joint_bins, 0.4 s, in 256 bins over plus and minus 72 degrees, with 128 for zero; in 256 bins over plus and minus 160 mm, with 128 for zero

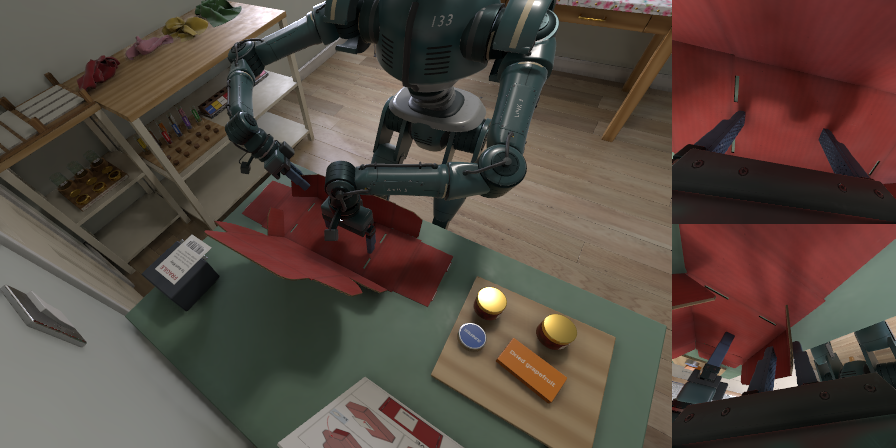R joints 69 52 -77 97 110 -75 78, 432 -156 63, -19 54 -82, -67 -68 -30, 24. L joints 68 13 -74 77 67 -95 60, 500 32 15, 0 0 -100, 0 -100 0, 103. Torso joints 390. Base. Camera 855 338 704, -43 -42 -80, -55 82 -14

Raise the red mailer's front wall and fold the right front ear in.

131 128 127 138 114 130 96 69 128 128 128 128 128 128 128 239 129 128 128 128
